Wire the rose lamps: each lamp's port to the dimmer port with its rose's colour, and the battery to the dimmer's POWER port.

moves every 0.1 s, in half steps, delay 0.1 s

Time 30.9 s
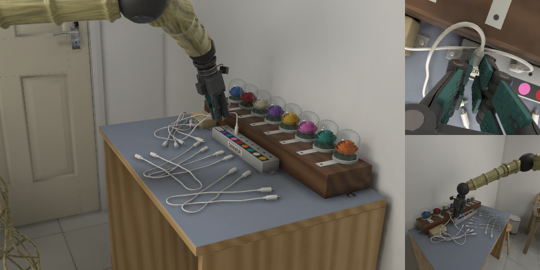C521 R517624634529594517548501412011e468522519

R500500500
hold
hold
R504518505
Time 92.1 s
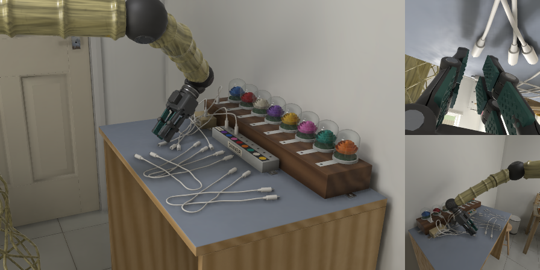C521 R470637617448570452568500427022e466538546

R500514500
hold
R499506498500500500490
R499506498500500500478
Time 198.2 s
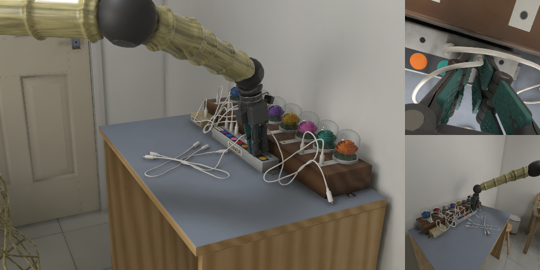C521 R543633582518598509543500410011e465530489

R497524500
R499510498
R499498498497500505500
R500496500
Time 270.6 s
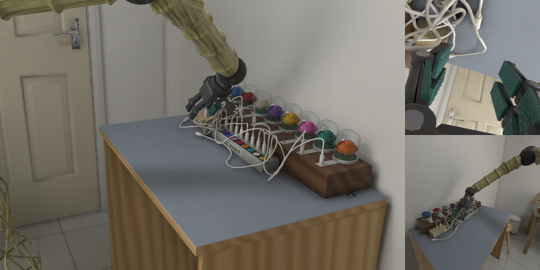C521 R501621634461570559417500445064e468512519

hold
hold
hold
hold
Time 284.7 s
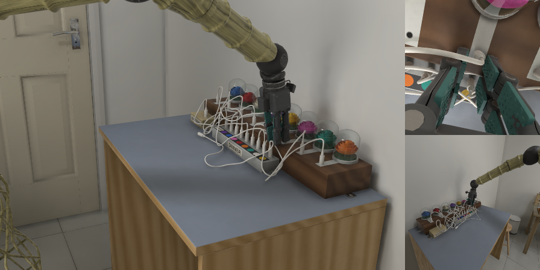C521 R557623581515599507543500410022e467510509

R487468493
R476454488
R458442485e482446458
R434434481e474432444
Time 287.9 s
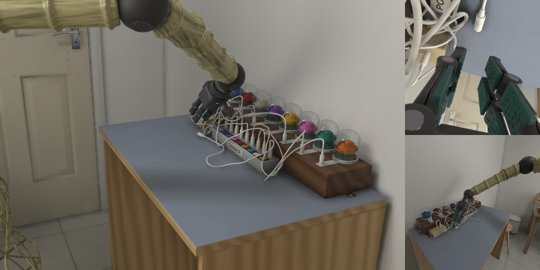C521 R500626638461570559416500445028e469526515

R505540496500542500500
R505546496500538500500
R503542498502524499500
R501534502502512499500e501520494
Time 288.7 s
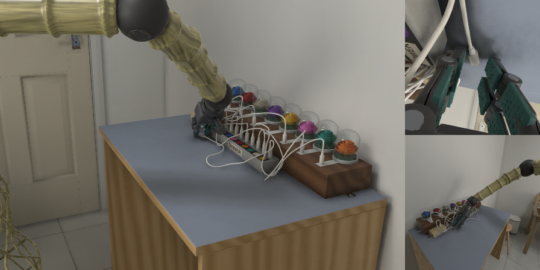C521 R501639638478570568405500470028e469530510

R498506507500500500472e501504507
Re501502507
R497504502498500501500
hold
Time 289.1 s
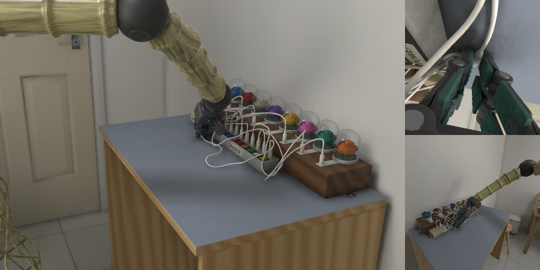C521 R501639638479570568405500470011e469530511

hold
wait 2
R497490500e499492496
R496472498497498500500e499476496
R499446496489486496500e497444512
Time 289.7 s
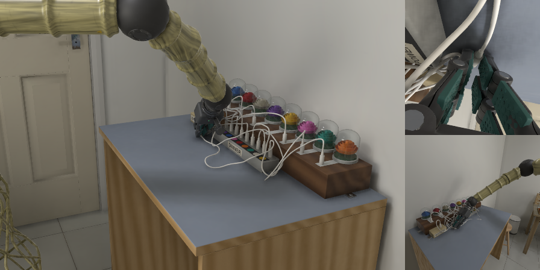C521 R501639638478570568405500470011e469529511

R501426492483472491500e496418536
R508420484476456488500e492416552
R519422475473442485500e488424560
R528432465472434481500e487436564
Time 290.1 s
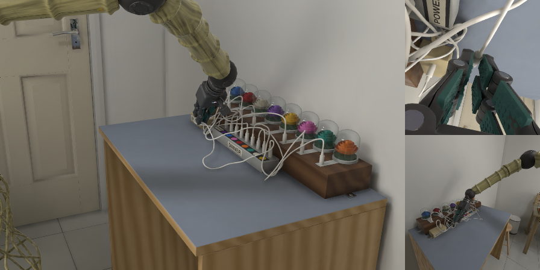C521 R501625636471578555412501452011e468515517

R532440457474434477500e486444554
R531446453477434474500
R532448450481434472500
R532450447485434471500
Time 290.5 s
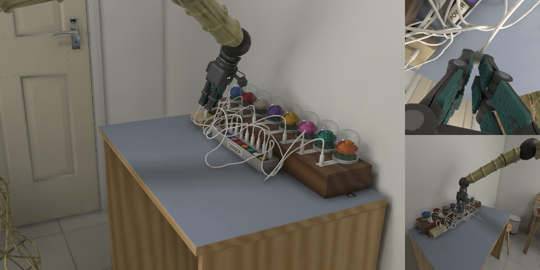C521 R507612627466591524445501416011e465502527

R531452445488434469500e483444495
R533458441493434468500
R534466440497436467500
R539478436501436466500e487458447
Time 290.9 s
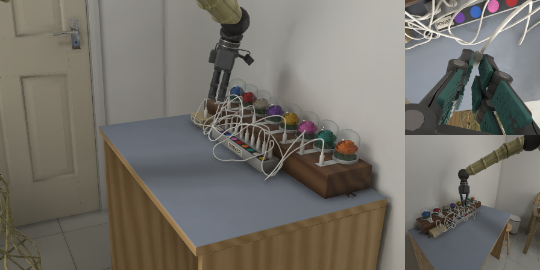C521 R513603617480598504486501401011e462490527

R545492437505438468500e491476433
R549508439508450468500e496490430
R552522444509464470500
R555530457512482470500
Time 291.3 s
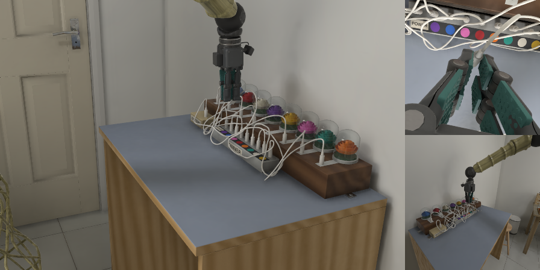C521 R522599603504600503532501405011e460484514

R559536472513494472500
R560540496513500475500e507520499
R558542516511502479500e512528521
R551542523506502485500e513532533
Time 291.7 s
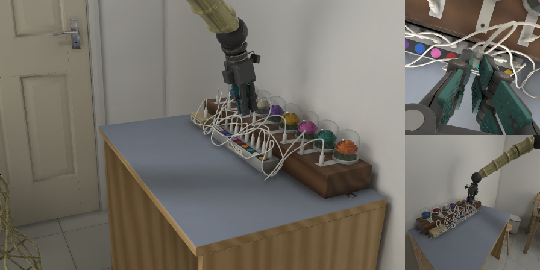C521 R536607595526596514544501410011e460487508

R541534524504502492500e513534530
R528526516502502496500
R516516510
hold
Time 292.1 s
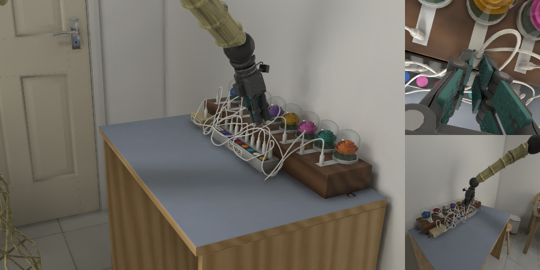C521 R546615599533593516543501410011e463494513

R501500502
hold
hold
R507516505
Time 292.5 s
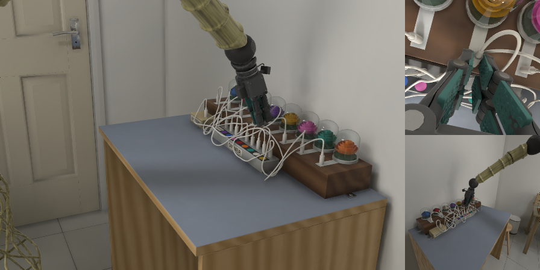C521 R547616600533593516543501410011e464495514

R513528507
R517528509
R517520509
R511516507
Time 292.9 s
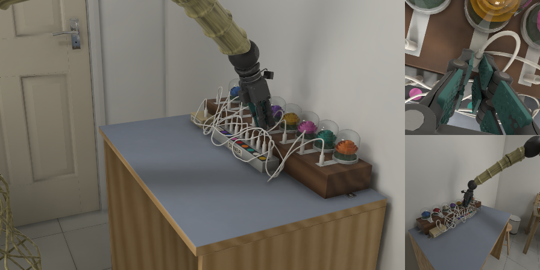C521 R550621601533593516543501410011e465499517

R502516503
R500516500
hold
R495512497496500511500
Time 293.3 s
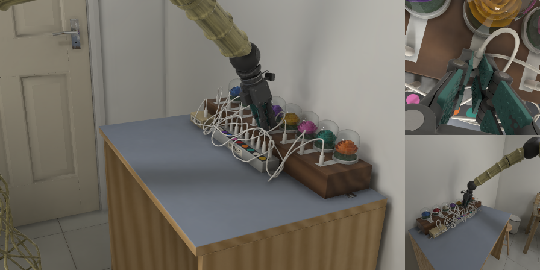C521 R551622602534592517543501410011e465501518

R489508493490500520500e508532494
R485502494487500525500
R482502494487500525500
R483504495488500524500
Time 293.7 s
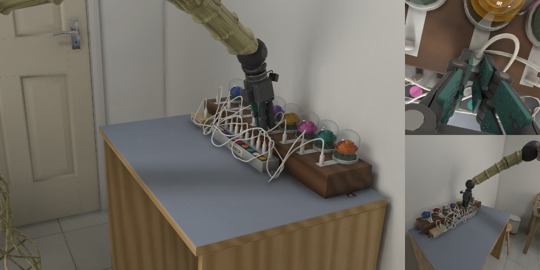C521 R550621601522597511543501410011e466505518

R486506495490500520500
R490508497494500512500
hold
hold
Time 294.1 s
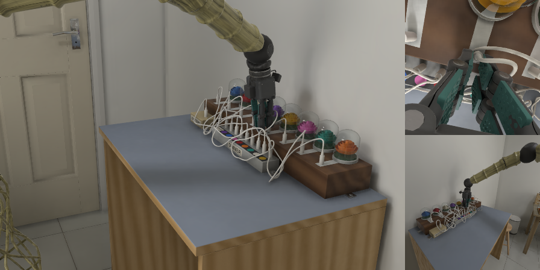C521 R548621601513599506543500410011e467508521

hold
hold
R495516497502500496500
R493522498505500491500
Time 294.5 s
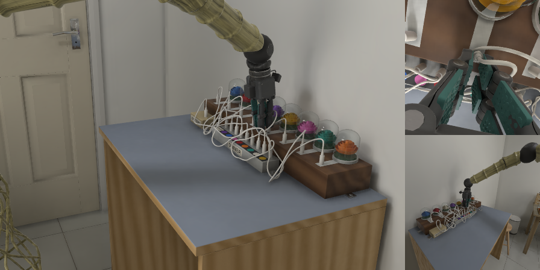C521 R548621600513599506543500410011e467508521

R492524496505500493500
R493526498502498499500
R501528502498498504500
R505528503495500509500
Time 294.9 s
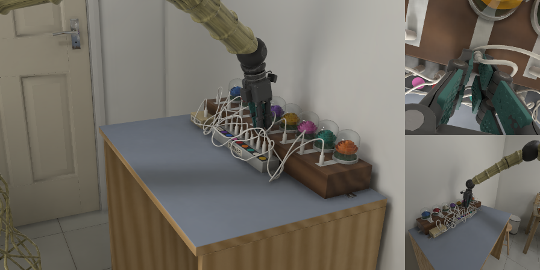C521 R548622600520597510543501410011e466505518

R501536502
R494540499498500504500
R493538498
hold
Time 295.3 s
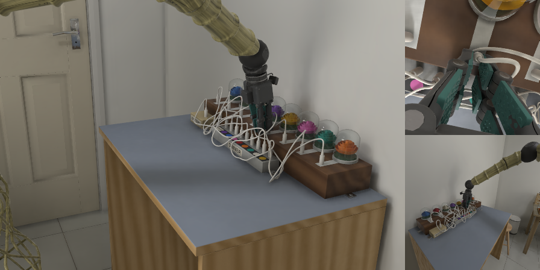C521 R548623600518598509543500410011e467507520

hold
R493522498500500503500
R489520496500500500500e501508489
R489522496e501510492
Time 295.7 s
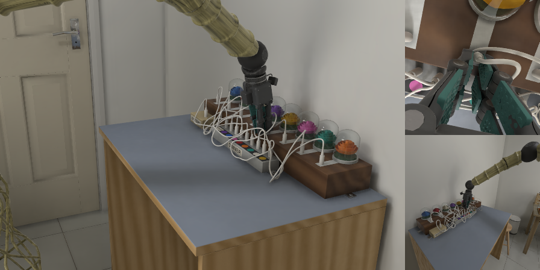C521 R548624600520597510543500410011e467507519

R492524499
R494526499498500507500
R496528501497500510500
R497530500
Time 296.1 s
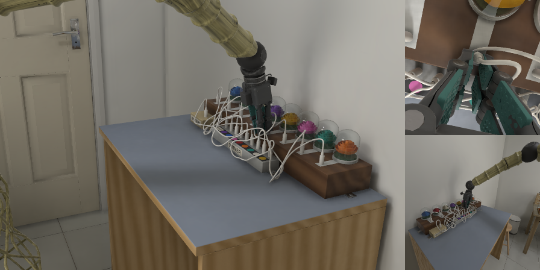C521 R548624600520597510543501410011e467507518

hold
R497530500497498505500
hold
hold
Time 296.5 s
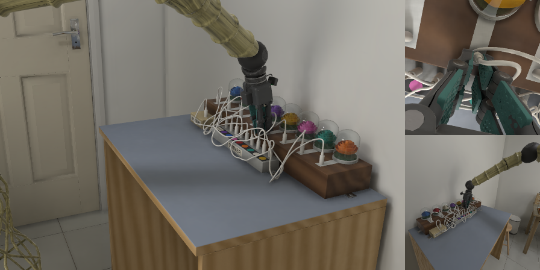C521 R548624600519598510543501410011e467508518

R497512500496500508500
R498498501
R498496501498500507500
hold
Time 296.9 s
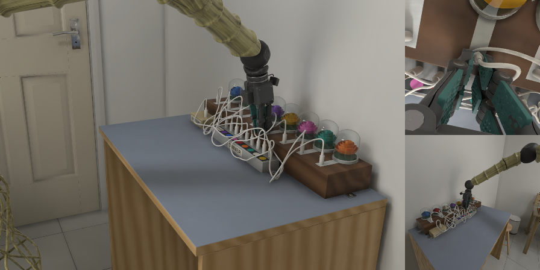C521 R548624600516598509543501410011e467508519

hold
R498496501500500500511
hold
R497498500
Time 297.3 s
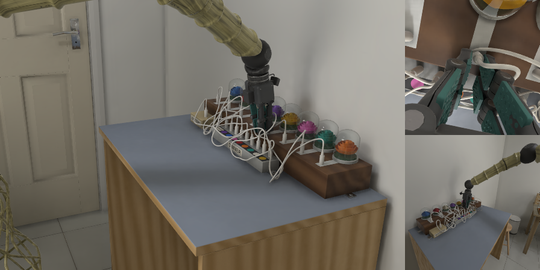C521 R548623600515599508543501410020e467508520

hold
R497498500
R494490499
R490478497
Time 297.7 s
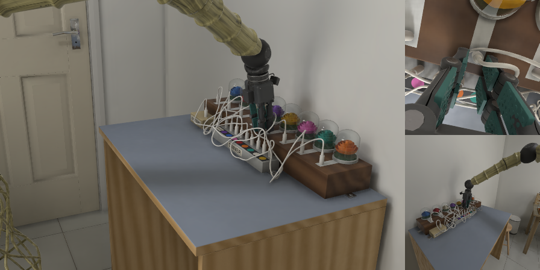C521 R548623600515598508543501410022e467508519

R481462492
R470446485e489454470
R460424481498504501500e482436461
R453406476498510504500e475422458
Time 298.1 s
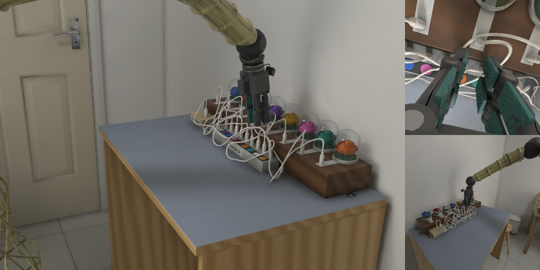C521 R544616599515598508543501410022e465501515

R452398477498518507500e470418465
R453396479496524508540e468422472
R457392480496528508540e467426477
R461390482497530510540e465428482
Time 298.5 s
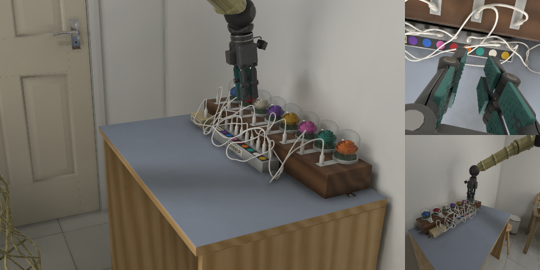C521 R534594594513599505532501405025e459483507

R464392483499530511540e464434483
R464390483499530511540e464438483
R462390484497530510534e464442483
R463392486497530510500e465446484
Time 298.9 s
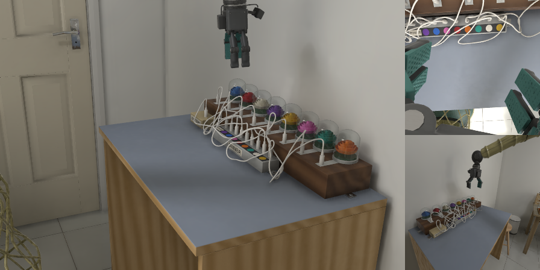C521 R524568589507600502507501400109e451468503

R469406486500528510500e467454487
R474422490500524510500e474464490
R482446494499516506500e482478494
R490466497500510503500e490486497
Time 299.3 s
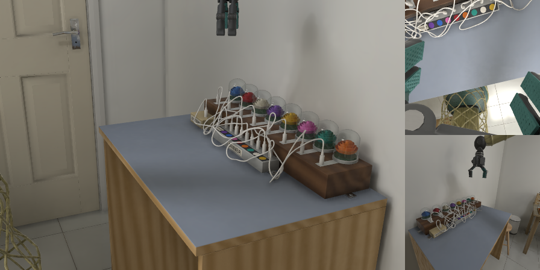C521 R518550587501600501489501401112e443457499

R496486498e497496500
Re500498503
hold
hold
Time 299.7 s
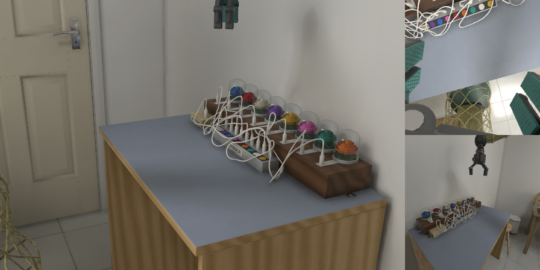C521 R517546586500600501485501401112e441455498

hold
hold
hold
hold
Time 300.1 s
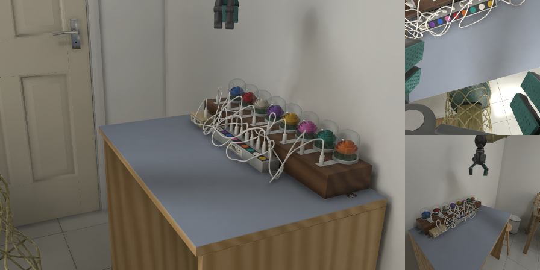C521 R517546586500600501485501401112e441455499

hold
hold
hold
hold
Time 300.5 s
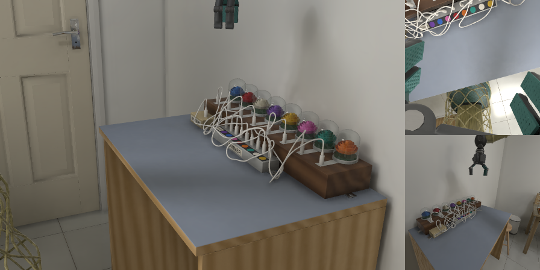C521 R517546586500600501485501401112e441455499

done
